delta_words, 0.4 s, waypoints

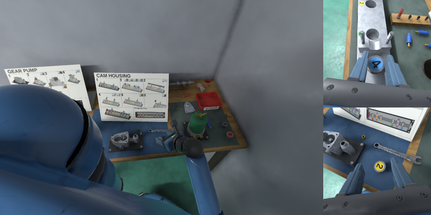R 10 657 337, -47 68 56, 79 4 61, 56. L -612 681 295, -74 67 6, 9 1 100, 36. Base. Camera 768, 0 78 62, 100 0 0

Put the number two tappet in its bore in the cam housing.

R left 13 down 32 away 12 cw 1 tipright 3 L right 0 tipaway 0 close 36 B500500500
